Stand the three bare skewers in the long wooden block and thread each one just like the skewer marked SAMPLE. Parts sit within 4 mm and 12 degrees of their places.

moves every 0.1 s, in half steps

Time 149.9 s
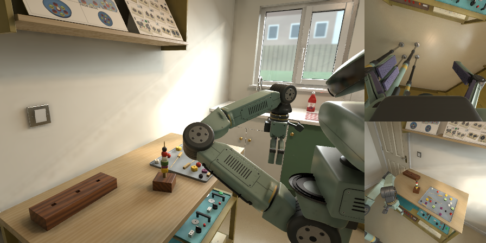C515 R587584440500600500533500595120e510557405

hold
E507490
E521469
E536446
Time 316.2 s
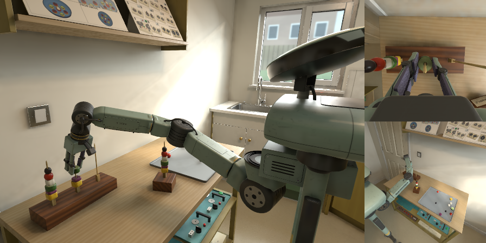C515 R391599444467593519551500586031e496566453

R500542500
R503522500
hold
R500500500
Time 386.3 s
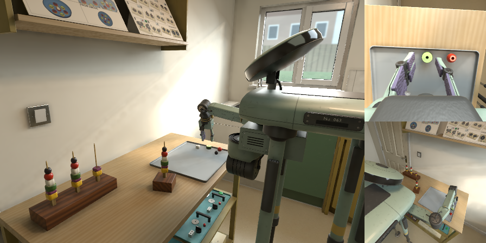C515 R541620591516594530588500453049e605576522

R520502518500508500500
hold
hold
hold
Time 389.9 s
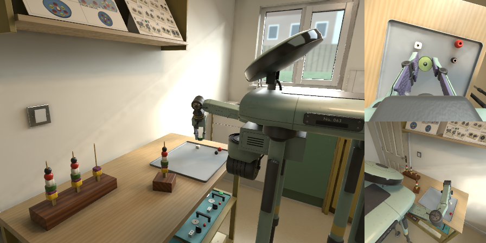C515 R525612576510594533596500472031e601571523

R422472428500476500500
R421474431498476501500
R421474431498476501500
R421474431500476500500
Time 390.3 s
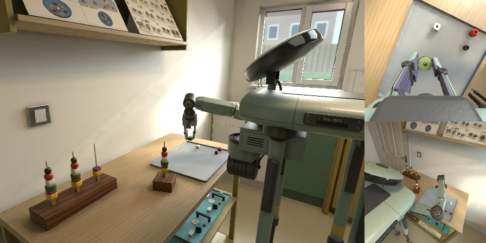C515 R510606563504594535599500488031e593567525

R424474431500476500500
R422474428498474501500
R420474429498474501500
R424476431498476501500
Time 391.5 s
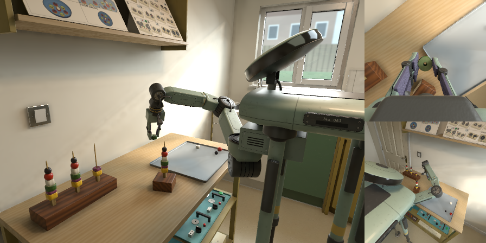C515 R458589516486594531590499543031e549554526

R421474431498474501500
R423474429501476502500
R424474431501476502500
R422472428501476502500
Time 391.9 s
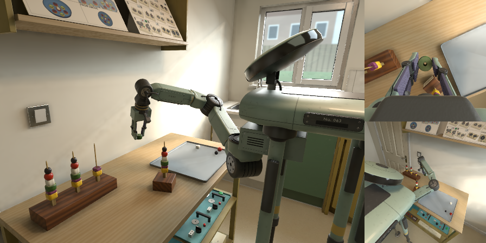C515 R442583501480594528581499559031e533551520

R420474429500476500500
R421474431498476501500
R424474431500476503500
R423472429501474502500
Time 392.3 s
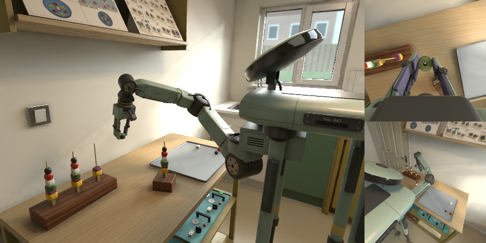C515 R427578487477594524571499570031e516549510

R422472428501474502500
R424476431500476503500
R428476436500478503500
R444480452501482502500
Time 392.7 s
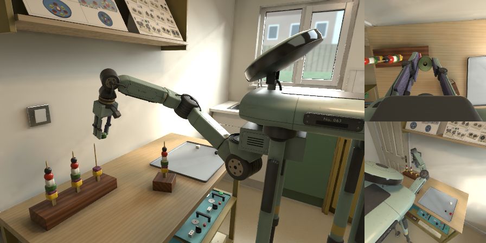C515 R409572470472594519555500583031e501548496

R462486468501488502500
R480494482
R494498495
hold
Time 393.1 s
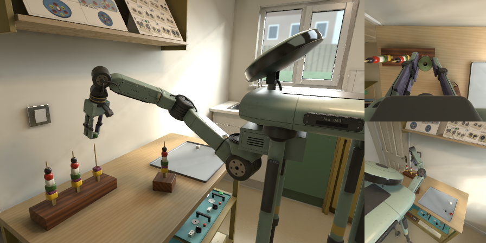C515 R403570466471594518551500586031e497548490

hold
hold
R500518500500498500500
R501536502
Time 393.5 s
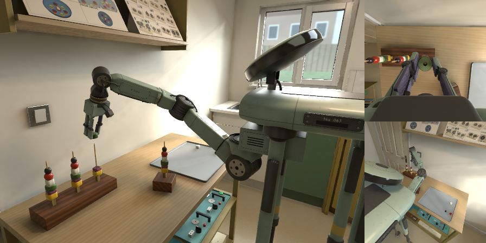C515 R404571466470594518550500586031e497548491

R501540502
R501534502
R500538500
R500550500
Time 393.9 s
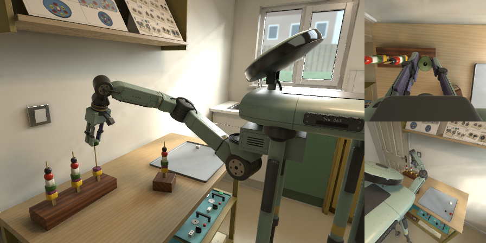C515 R404578466470594518550500586031e497552495

R500564500
R500574500
R500580500
R501580502
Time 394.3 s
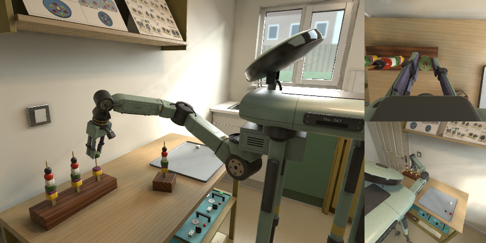C515 R404595466470594518550499586031e498558500

R502562499
R500542500
R500522500
hold
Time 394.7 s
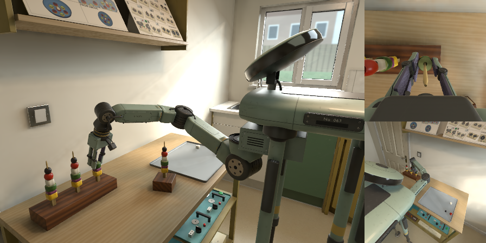C515 R404605466470594518550500586031e498562503

hold
hold
hold
R500500500500500500516
hold
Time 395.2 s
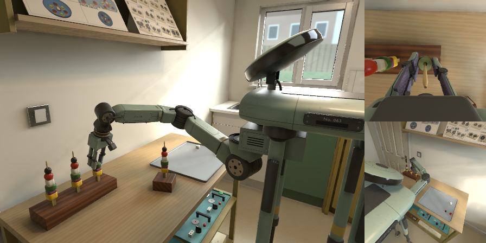C515 R404605466470594517550500586032e498562503

hold
hold
hold
hold
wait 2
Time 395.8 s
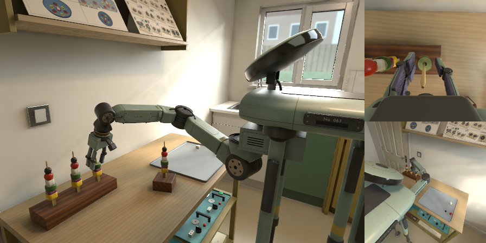C515 R404605466470594517550500586048e498562503

R521494488500504500500
R544490476500506500500
R570484468500510500500e527482518
R586486473500514500500e533482523
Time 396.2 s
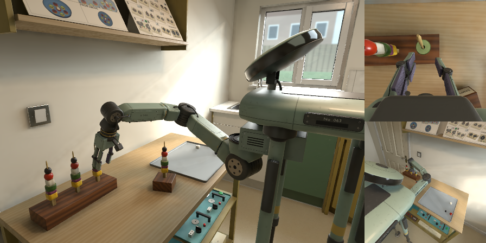C515 R413603462471594519554500584048e501560505

R580494517500522500500
R566504566499526498488
R556512593498528497500
R552514598499530498500
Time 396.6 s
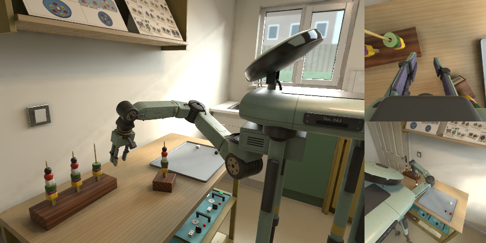C515 R429604475475594524570500571037e513558514

R555512598500530500500
R558510592500528497500
R563512593500530497500
R568514589500530500500
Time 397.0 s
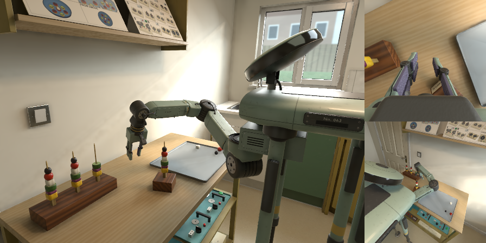C515 R442606494481594529584500555036e528558522

R571512587500528500500
R570512585500528497500
R571512587500530497500
R569512584500528500500e574514518
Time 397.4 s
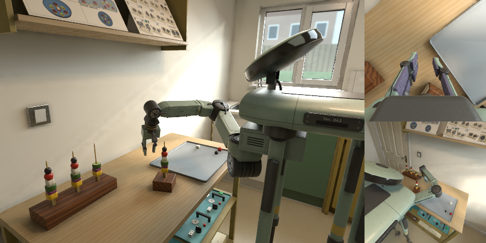C515 R457609513487594532593500536036e546559528

R571512582500528500500
R573512586502528499500
R569512584502528499500
R568512582499528498500
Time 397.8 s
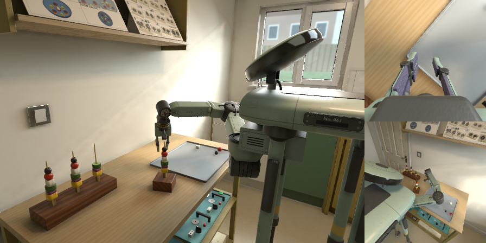C515 R471611529493594534598500518036e562562530

R569512584499528498500
R573512586502528499500
R572512584502528499500
R569512584500528500500
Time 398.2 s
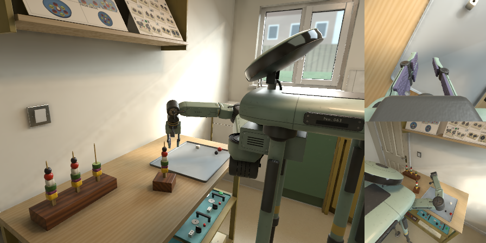C515 R486614547501594534600500498036e575564529

R571512587500530500500
R570512585502528499500
R572512584502528499500
R571512582500528500500e531516495
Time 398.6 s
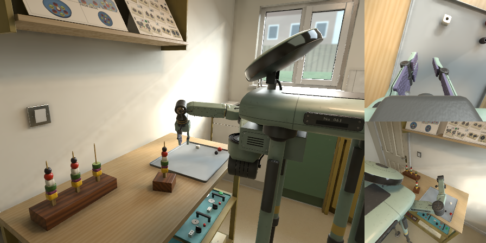C515 R501616565508594533597500477036e585566528

R570512585500530500500e525516497
R569512584502528499500e520514498
R569512584502528499500
R567512577502526499500
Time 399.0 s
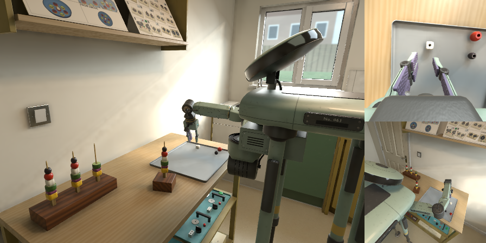C515 R518619585516594530589500454036e589570528

R550508560503520500500
R534504542503514500500
R518502522
R505502507500502500500
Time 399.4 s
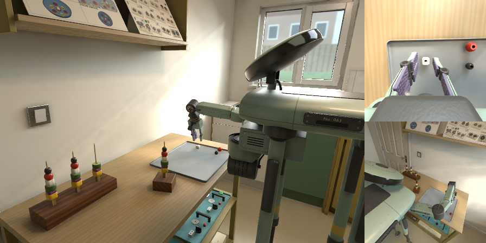C515 R525620593518594529584500446036e590571528

hold
hold
hold
hold
R499514498500502500500
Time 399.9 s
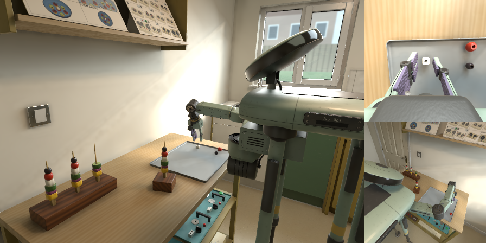C515 R525621593518594529584500446036e590571528

R500530497
R500544497500502500500
R500548500500502500500
R500542500
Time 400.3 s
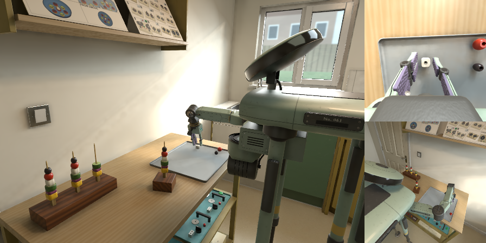C515 R525630593519594528583500445036e591574528

R500532500
R500516500
hold
hold
R500498500500500500486
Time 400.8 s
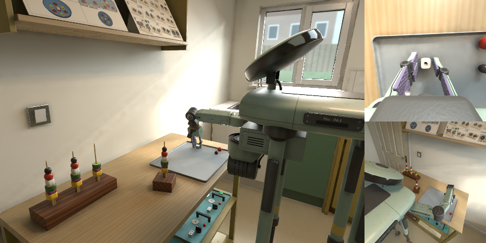C515 R525633592519594528583500445036e591576529

hold
hold
hold
hold
hold
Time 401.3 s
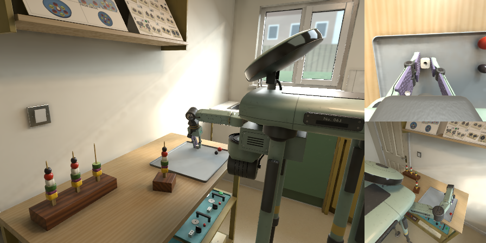C515 R525633592519594528583500445024e591576529

R500476500500498500497
R498448497500494500500
R486424483500488500500
R469420466500482500500
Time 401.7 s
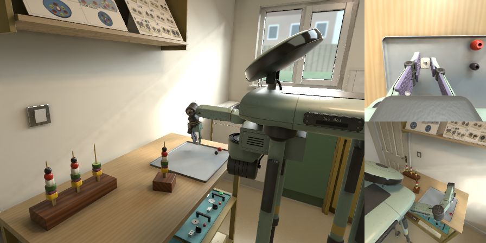C515 R524623591517594529586500449023e591571527

R447436447500476500500
R433456430500472500500e484480499
R426468423500472500500e478488503
R422470421500472500500
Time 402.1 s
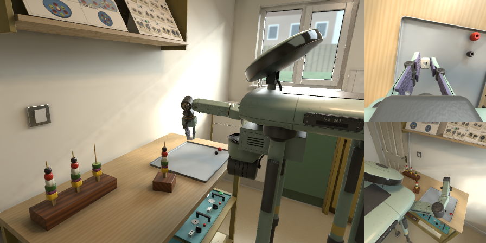C515 R510612577511594533594501466023e588566527

R423470419499472498500
R423470419499472498500
R423470419498472501500
R425470421498472501500
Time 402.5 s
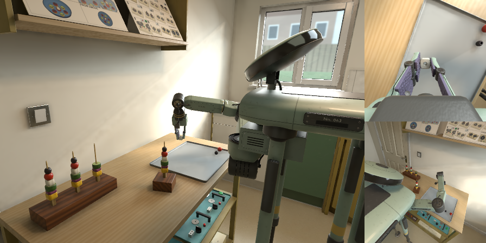C515 R494606560505594535599500486023e580562528

R425472421500472500500
R423470419500470500500
R426472423498472501500
R425470421498472501500
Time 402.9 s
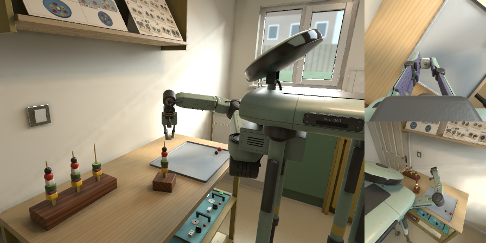C515 R478599543497594535600500508023e568557528

R425470421500472500500
R423470419500470500500
R426470423498472501500
R425470421498472501500
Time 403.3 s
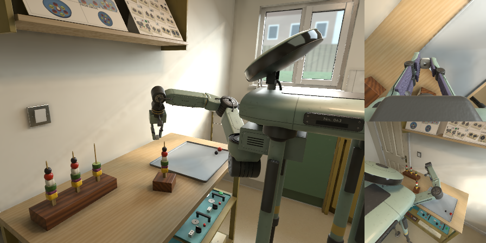C515 R463594528491594533597500526023e554553526

R426472423500472500500
R423470419500470500500
R423470419500470500500
R426470423498472501500
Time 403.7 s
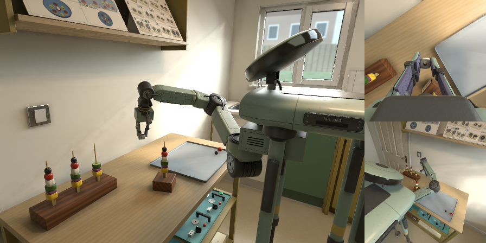C515 R445586509484594530588499548023e537550521

R424470424500472503500e418510475
R422470421501472502500e409520471
R425472421500472500500e416510461
R426472423500472500500e426496452
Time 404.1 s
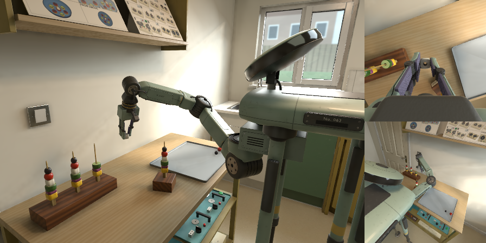C515 R431581494479594527577499563023e519552514

R427470422501472502500e432492445
R425470421500472503500
R426472423500472503500
R429472428501472502500
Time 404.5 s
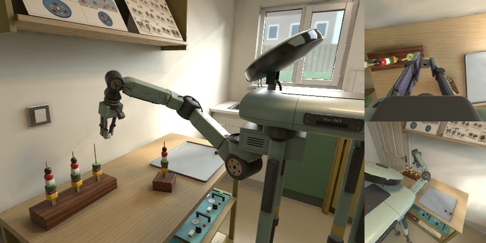C515 R413574475474594520561500580023e504550501

R443476440501478502500
R461484459501486502500
R480494482500492503500
hold
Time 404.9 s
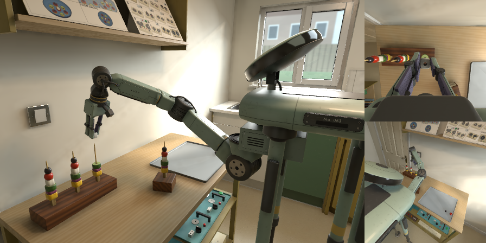C515 R404570466471594518551499586023e496549491

hold
R500500500
hold
hold
hold
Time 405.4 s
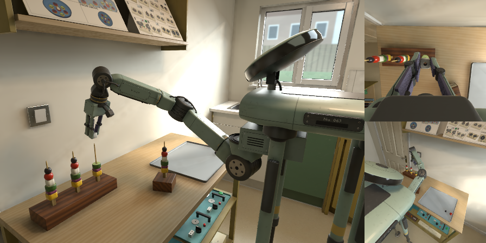C515 R404570466470594517550500586023e496550491

R500518500
R500536500
R500544503
R501540502
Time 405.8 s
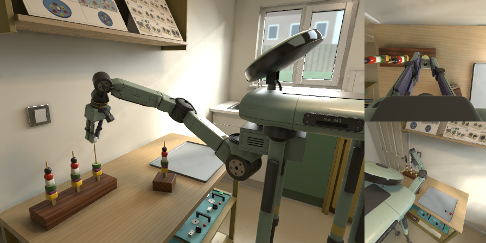C515 R404575466470594517550500586023e496552494

R500548500
R500560500
R501574502
R500582500
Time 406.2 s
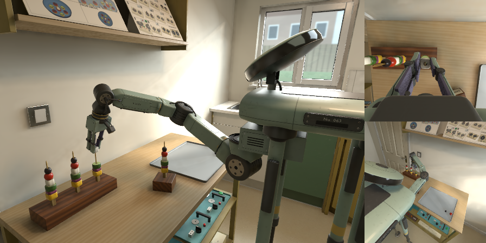C515 R404587466470594517550500586023e497557499

R500570500
R502550499
R502526499
hold
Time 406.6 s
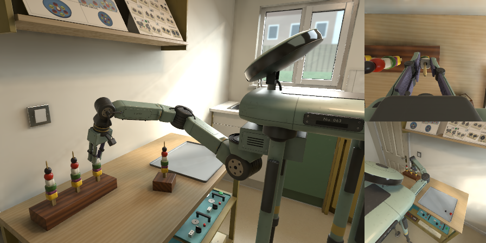C515 R404600466470594517550500586023e497562502

hold
hold
R500500500500500500512
hold
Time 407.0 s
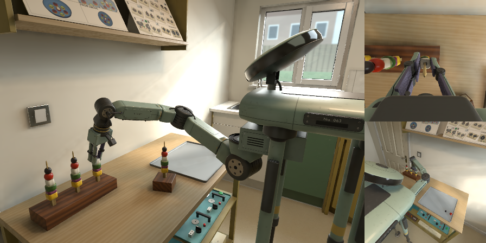C515 R404600466470594517550500586027e497562502

hold
hold
hold
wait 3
R517488490
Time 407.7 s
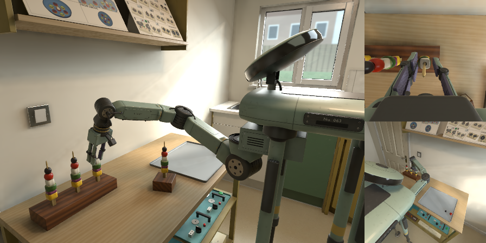C515 R404600466470594517550500586035e497562502

R537474479
R564458472500502500500
R579454476500506500500
R588466506500512497500e548480533
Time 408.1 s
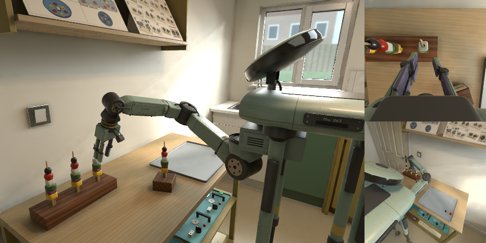C515 R416593461470594518552500585035e503557505

R589486540500516497507
R587498564499518498500
R584502570499520498500
R585504575499522498500
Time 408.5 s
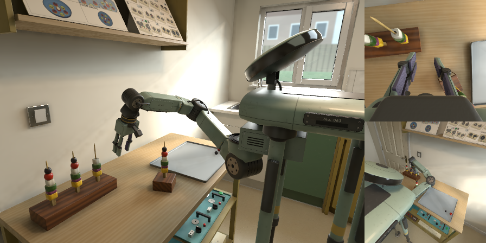C515 R432591470472594521561500579043e518556516

R582506574499520498500
R582506574500520497500
R583506576500520497500
R582504574499520498500
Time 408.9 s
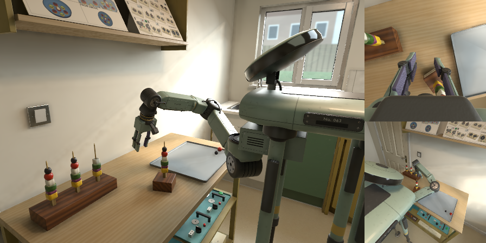C515 R452592488476594525573500568042e537557525

R582504574499522498500
R582504574500522497500
R585506575500520497500
R585506575499520498500
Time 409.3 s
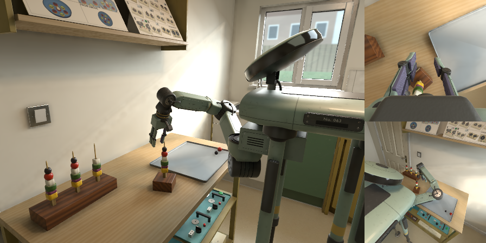C515 R470593503480594528582500557042e557561530

R582506574499522498500e603500496
R581506573502522499500e603492486
R581506573502522499500
R582510574500522500500
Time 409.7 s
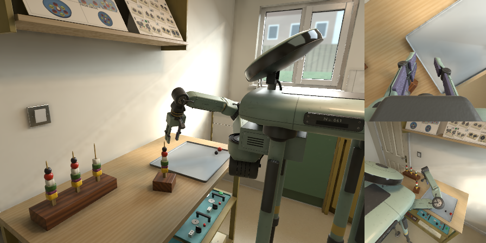C515 R487594519485594531590500543042e579562528

R582514574499524498500e594498470
R582514571500526497500e591488462
R582514571502526499500e580504468
R581520573500526500500
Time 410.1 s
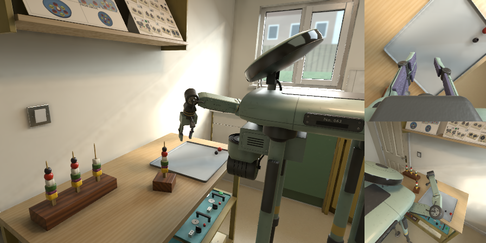C515 R505597535491594533597500526042e598564522

R581524573500528500500
R580524571502530499500
R579524569502530499500e552500466
R577528568500530500500e547484459
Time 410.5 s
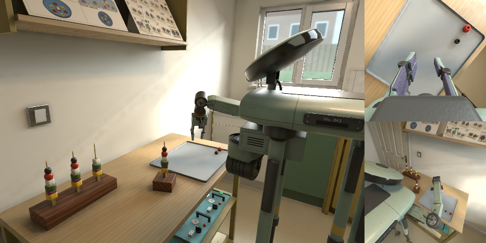C515 R520602548497594534600500508042e610567516

R579530569500532500500
R580534571502534499500
R577538568502534499500
R573538566500534500500
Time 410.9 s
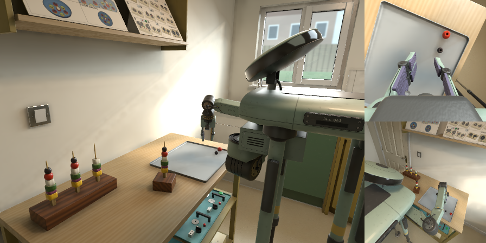C515 R537609563505594534599500484042e618569510

R576538566500534500500
R575538567502534499500
R572536564502532499500
R556528551502526499500
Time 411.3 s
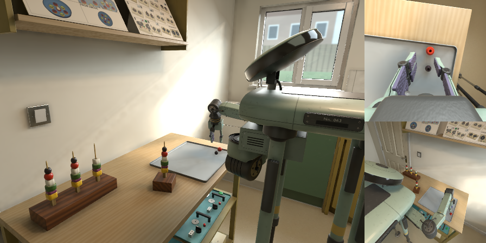C515 R556618579515594530590500457042e620572509

R536518533502516499500
R516510516502508499500
hold
hold
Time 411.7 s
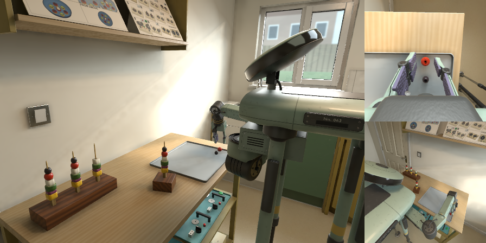C515 R561621584518594529586500449042e620573510

hold
hold
hold
R500514500
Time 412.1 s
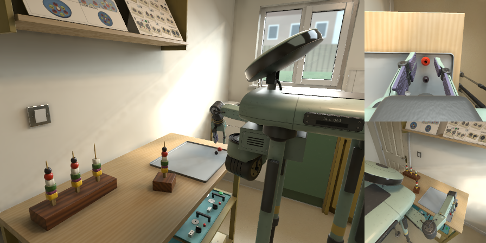C515 R561621584518594530586500450042e620573510

R500530500
R500544500
R500548500
R500542500
